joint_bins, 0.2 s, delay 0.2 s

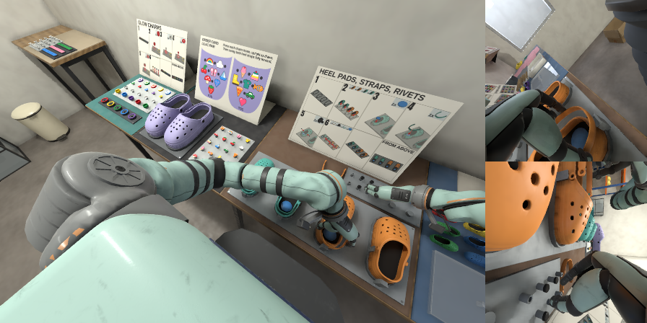R joints 90 49 -130 80 27 36 -14, 534 -161 40, 56 26 -79, -42 91 0, 11, tips 13 23 105, 13 56 106, 5 37 62. L joints 41 15 -57 109 73 -86 13, 305 -97 64, 1 -1 -100, 0 100 -1, 46, tips 13 0 104, 13 -78 106, 5 -38 53. Torso joints 290. Base. Camera 94 42 594, 43 35 -83, 57 -82 -5

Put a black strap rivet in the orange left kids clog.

124 126 129 124 128 129 126 34 128 128 128 128 128 128 128 128 128 126 129 128 128 125 131 126 97 128 128 128 128 128 128 128 128 128 128 128 128 128
